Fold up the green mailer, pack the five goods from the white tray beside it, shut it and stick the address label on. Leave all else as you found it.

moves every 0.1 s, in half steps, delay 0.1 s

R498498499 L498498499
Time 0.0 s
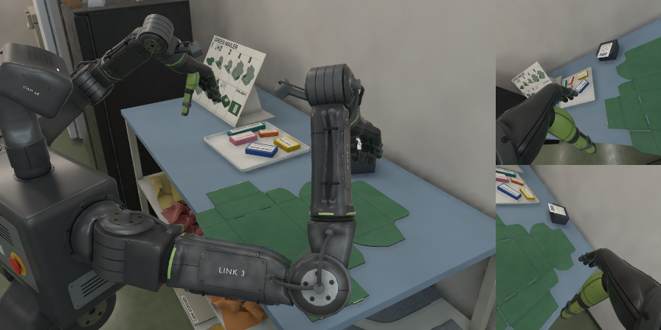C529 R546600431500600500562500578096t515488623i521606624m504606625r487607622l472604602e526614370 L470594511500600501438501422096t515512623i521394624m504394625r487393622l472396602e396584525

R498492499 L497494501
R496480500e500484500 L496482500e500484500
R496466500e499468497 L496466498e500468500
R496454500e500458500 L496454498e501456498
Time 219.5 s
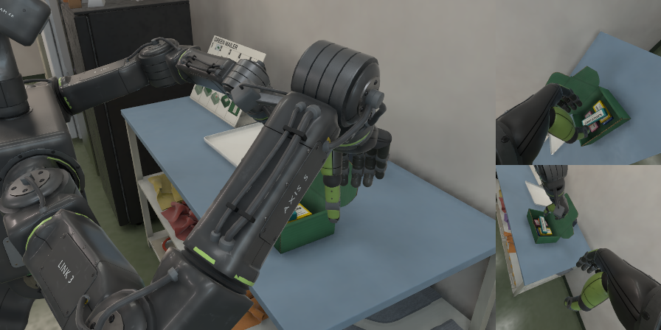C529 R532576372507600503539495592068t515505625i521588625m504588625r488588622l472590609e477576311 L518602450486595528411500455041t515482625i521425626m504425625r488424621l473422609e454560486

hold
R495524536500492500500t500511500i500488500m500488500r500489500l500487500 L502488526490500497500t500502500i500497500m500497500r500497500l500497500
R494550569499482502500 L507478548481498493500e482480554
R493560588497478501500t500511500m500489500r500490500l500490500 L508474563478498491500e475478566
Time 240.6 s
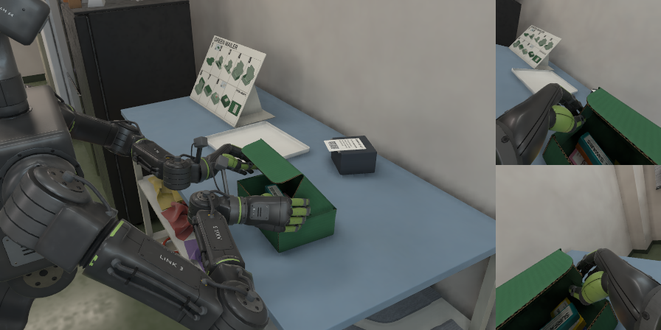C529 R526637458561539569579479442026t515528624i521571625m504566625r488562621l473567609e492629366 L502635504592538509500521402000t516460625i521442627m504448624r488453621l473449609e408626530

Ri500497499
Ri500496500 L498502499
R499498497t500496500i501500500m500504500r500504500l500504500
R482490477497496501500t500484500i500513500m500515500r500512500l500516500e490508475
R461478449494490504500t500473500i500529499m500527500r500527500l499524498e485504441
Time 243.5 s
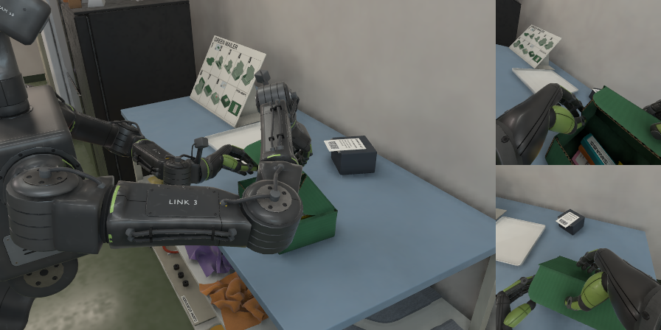C529 R517618485464587534589521542067t515507625i521589625m504589626r488588621l472589609e507593383 L502636504592539509500521402005t516463625i522441626m504446624r488451621l473447609e408626530

Rt500508500i500496500r500496500l500497500 L405480528502502501500i499495500r500490500l500493500e403510527
Rr499499500 L412476549505504503500t500500499i499501500m500498500r500495500l500495500e403474545
Rt500507500i500496500m500497500l500495500 L437476553514508507500t500506500i500495500m500492500r500490500l500490500e418450550
Rt500504500 L467480544522514514500
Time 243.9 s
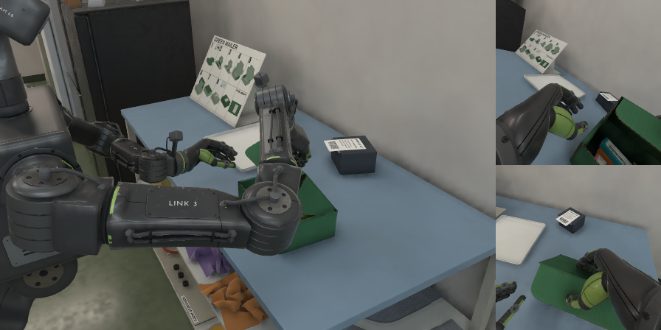C529 R517619485464587534589521541060t516512624i521585625m504587626r488588621l472586609e507594383 L483632512591541508497524403023t515472624i521434626m504435625r488436621l473435609e386624538

Ri500498500m500497500l500497500 L487482534528518516500l500492500
Rl500497500 L494482529529520517500
R499500497t499501500l500498500 L495482527529518517500
L496482525529518517500
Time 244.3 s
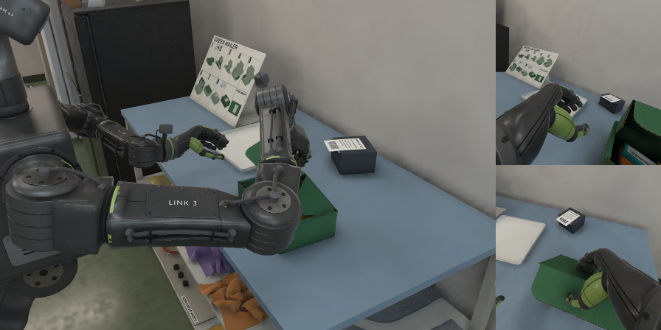C529 R517619485464587534589521541057t516513625i521583625m504585626r487588621l473582609e507594383 L480628519586551506481542411036t515478625i521428626m504428625r488427622l473425609e377613545

Rt499500500i500501500 L496484525529518517500
L496484525528518519500
L496482525528518519500
L496480525529518517500
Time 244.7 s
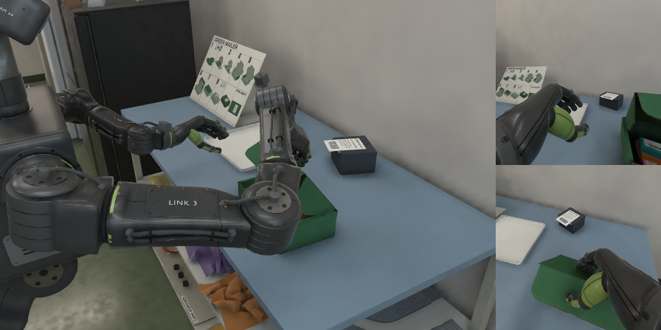C529 R517619485464587534589521541058t515512625i521583625m504585626r487588621l473582609e507594383 L479626524580560506465554423036t515479625i521428626m504428625r488427622l473425609e371606547

L497482523529520517500
L497484523528520516500
L498486521524516515500
L497488514519512512500
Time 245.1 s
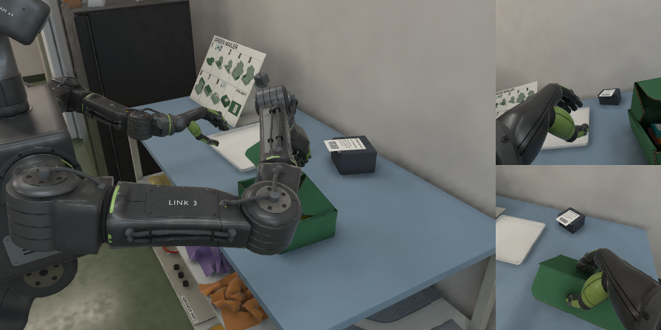C529 R517619485464587534589521541058t515512625i521584625m504585626r487588621l473582609e507594383 L478623530572569510448563442036t515479625i521428626m504428625r488427622l473425609e365597548

L499490506511506505500
L499494502504502502500
hold
L499498497
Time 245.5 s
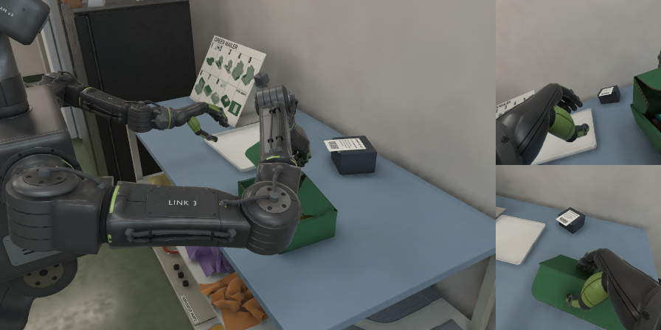C529 R517619485464587534589521541058t515512625i521584625m504585626r487587621l473582609e507594383 L478622532568572512441564451036t515479625i521428626m504428625r488427622l473425609e362594548

Rt500501500
R496504494504502493500t500506500i500498500
R492510489509502482500t500508499i500497500m499498499
R489514486512500477500m500497499r500498500l500499500
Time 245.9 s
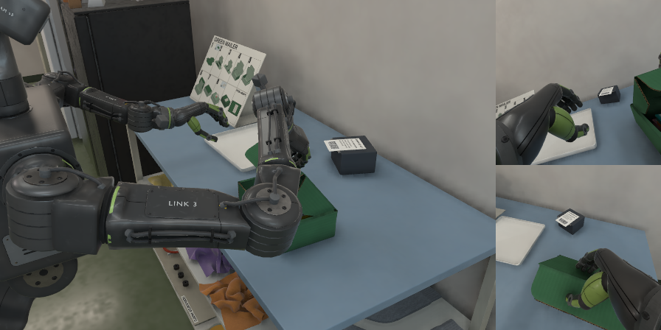C529 R516620484469588537590514541055t516514625i521582625m504584625r487587621l473582609e507595380 L478622533569572512441564451036t515479625i521428626m504428625r488427622l473425609e362594548

R490518484511500474500i500497500m500496500
R490518484511502474500
R490518484511502474500t497503500l499498500
R492518485511500474500t497504500i500498500m500497500r500499500l499497500
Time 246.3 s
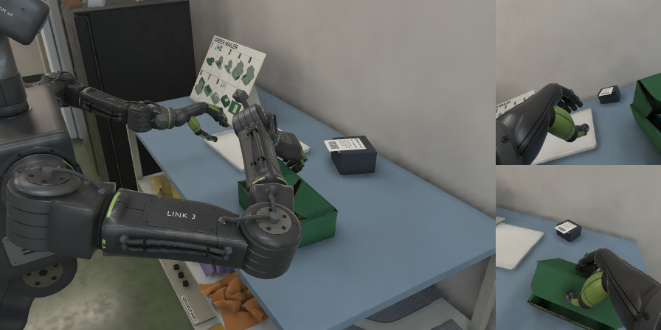C529 R515623482484588544591496541049t517517624i521579625m505582626r487586621l473581609e507599375 L478622532569572512441564451036t515479625i521428626m504428625r488427622l473425609e362594548

R493518487511500474500t497505500i500497500m500495500l500498500
R492520489511500474500t496504500i500498500m500497500r500499500
R491520491511500474500t496502500l500498500e491526482
R493520492511500474500t496500500i500501500
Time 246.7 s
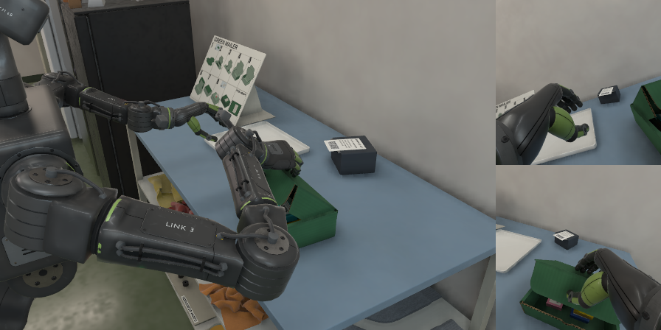C529 R513627481502585552588473540045t517518624i521577625m505580626r487585621l473579609e505606370 L478622532569572512441564451036t515479625i521428626m504428625r488427622l473425609e362594548

R493520492511502474500t497500500m500500499
R493520492512500472500t499500500m500500499l500501500
R492520494512500472500t501500500m500501500r500501500l500502500
R492524494513500475500m500501501r500499500
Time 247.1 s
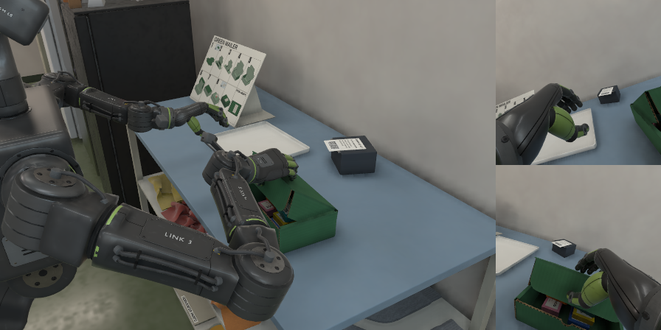C529 R512631480518579559581454537047t517517625i521578625m505580625r487585621l473579609e501613367 L478622532569572512441564451036t515479625i521428626m504428625r488427622l473425609e362594548

R492526494513500475500r500496500l500501500
R486530493509500478500t499498500i500503500m500503500r500499500l500502500e480536490
R480534490505500485500t499493500i500507500m500507500r500504500l500508500e482530491
R479528489500500500500t498478499i500519500m500520499r500514500l499518497e489518495
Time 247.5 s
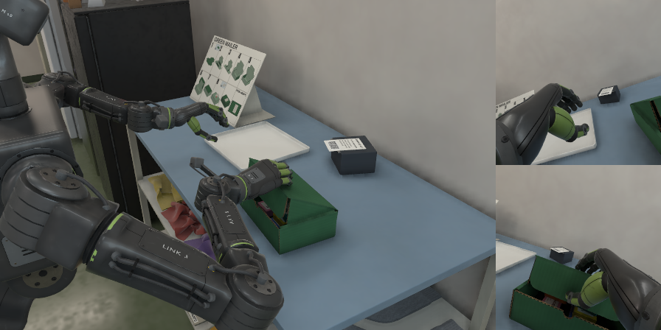C529 R510636479528572564573441534051t518515625i521580625m505583626r487584621l473582609e498619365 L478622532569572512441564451036t515479625i521428626m504428625r488427622l473425609e362594548

R479518489495500515500t497474498i500519500m499522499r500520500l499517496e499500497
R480512490490500524500t497475497r500518499l500510497
R480508490489500526500t499493499i500503499m499501499l500502499
R482510491489500526500t500500501i500503499m500499500r500507499l500502499
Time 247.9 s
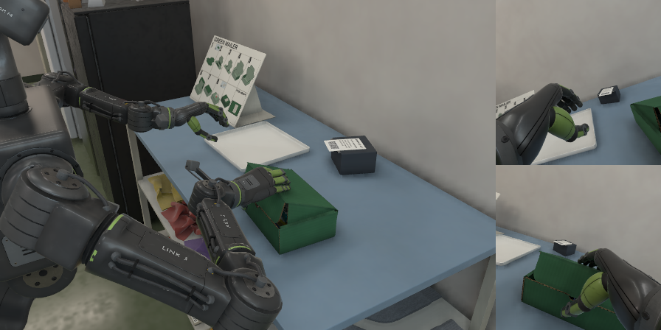C529 R505640476518578560580453537096t514487623i521600625m504605625r488608620l473600605e498619364 L478622532569572512441564451036t515479625i521428626m504428625r488427622l473425609e362594548

R486512493489500526500i500503500m500497501r500504500l499502499
R489514495489500526500t500502501r500502500l499503498
R491516495488500528500m500496501r500496501
R493516496491500522500m500494501r500495502l500501500
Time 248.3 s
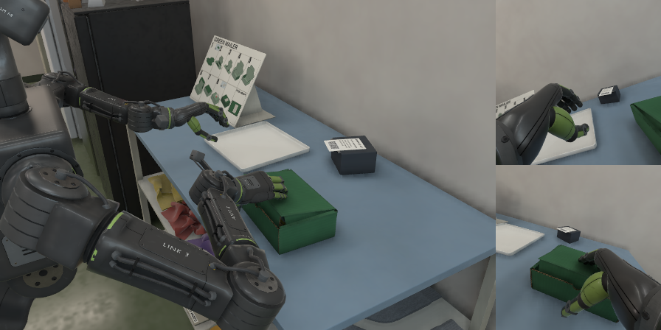C529 R502644475503585552587473540096t515491624i521603625m504606625r488612620l472601604e499617365 L478622532569572512441564451036t515479625i521428626m504428625r488427622l473425609e362594548

R496516495495500513500m500493501r500493502e504492502
R497512496498500508500r500493502
Rr500493501
Rm499496500r499491502
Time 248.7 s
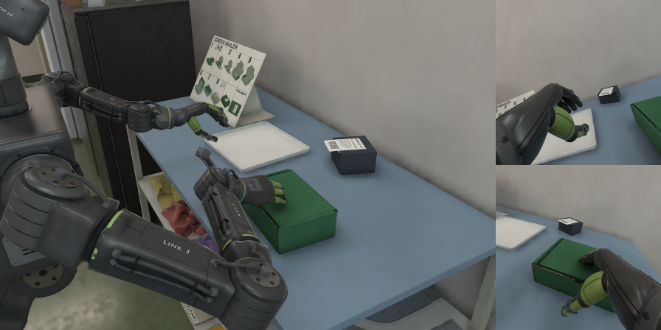C529 R502646475498586551589478541096t515492624i521603625m505602625r489609620l472602603e500616365 L478622532569572512441564451036t515479625i521428626m504428625r488427622l473425609e362594548

Rr499491502
Rr498491502
Rr498490502
Rm499497501r498490502
R496488498m499498501r498489503
R497464496t500498499i500502499m499500501r498491503l500501499
R503444495498494499500t500496499i500503499m500505500l500502499
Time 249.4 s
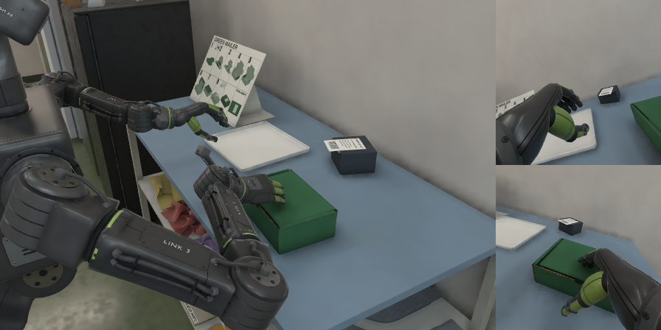C529 R502644475497587550589479541095t515492624i521603625m504600626r487601622l472602603e500616365 L478622532569572512441564451036t515479625i521428626m504428625r488427622l473425609e362594548

R509436491494484495500m500506500r500505500
R512450486491474491500r501507499
R514472482489470490500m500502499r501507498
R516488481488468489500
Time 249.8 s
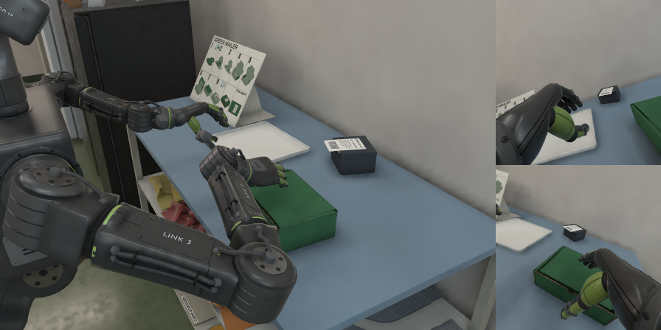C529 R504634472495590544580477556096t515488623i521605624m504606626r487605622l472604602e504606362 L478622532569572512441564451036t515479625i521428626m504428625r488427622l473425609e362594548

R515490483488466489500e508454475
R515490483488466489500
R514492482488466489500
R514492482488466487500
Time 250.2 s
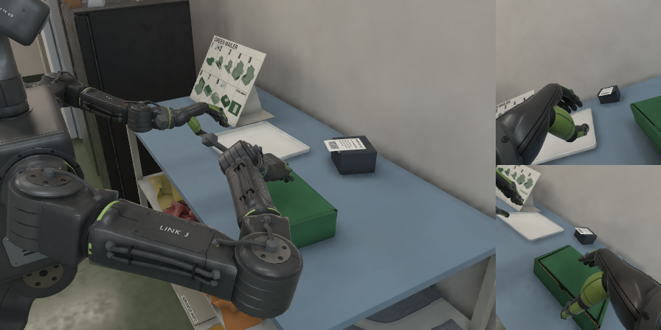C529 R507632469493594533561478576096t515488623i521605624m504606625r487607621l472604602e505597357 L478622532569572512441564451036t515479625i521428626m504428625r488427622l473425609e362594548

R514492482488466487500
R514492482486466488500
R514492482486466488500
R514492482488466489500
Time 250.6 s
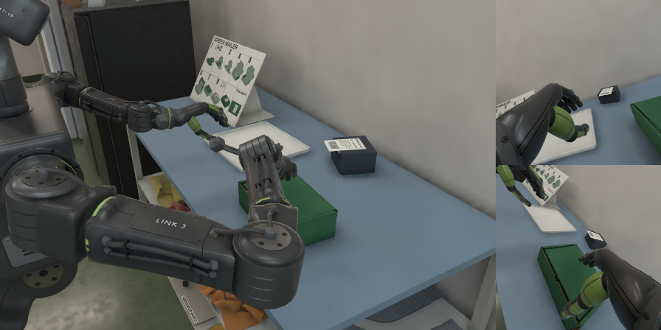C529 R510631465494597523541481589096t515488623i521605624m504606625r487607621l472604602e505592355 L478622532569572512441564451036t515479625i521428626m504428625r488427622l473425609e362594548

R514492482488466489500
R514492482488466487500
R511494483488466487500
R511492483486466488500
